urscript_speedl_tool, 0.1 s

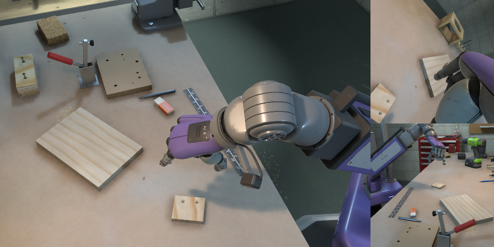R 8 610 462, 3 95 30, -99 0 11, 54, tips 15 -2 122, 16 97 121, 7 36 87, -9 31 78, -18 32 70. Camera 761, 0 74 68, 100 0 0

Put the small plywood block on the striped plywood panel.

speedl(in_tool([0.007, 0.003, 0.022, 0.00, 0.00, 0.00]), a=5)
rq_move(108)
set_thumb([0.000, 0.000, 0.000])
set_index([0.000, 0.000, 0.000])
set_middle([0.000, 0.000, 0.000])
set_ring([0.000, 0.000, 0.000])
set_little([0.000, 0.000, 0.000])
